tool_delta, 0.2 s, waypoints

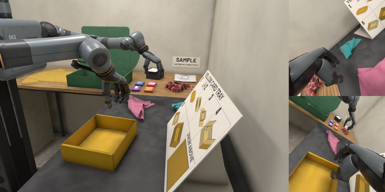R -113 284 684, 0 100 1, 45 -1 89, 37, tips 16 20 124, 26 74 125, 6 74 124, -15 74 121. L 49 281 1074, -1 100 0, -97 0 26, 37, tips 17 -20 123, 26 -74 125, 6 -73 125, -15 -73 121. Base. Camera 444, 0 35 93, 100 -1 0

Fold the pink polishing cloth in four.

R500500500500500500501t499500500i500500500m500500500r500500500 L509502516500500492501t500500501i500499500m500499500r500500500
